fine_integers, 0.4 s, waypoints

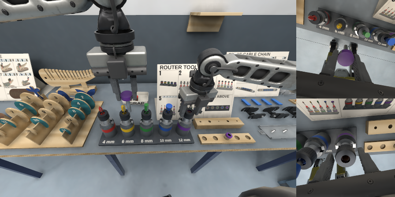R 348 -238 151, 0 0 -100, -4 -100 0, 54. L 345 -4 287, 0 0 -100, -14 -99 0, 33. Base. Camera 122 -18 463, 73 -16 -66, -21 -98 0
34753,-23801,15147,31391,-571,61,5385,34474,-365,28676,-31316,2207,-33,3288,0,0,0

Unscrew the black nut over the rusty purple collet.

34791,-23762,15103,27936,-14416,84,5385,34457,-383,28757,-31305,2357,-46,2290,-3,-5,-4
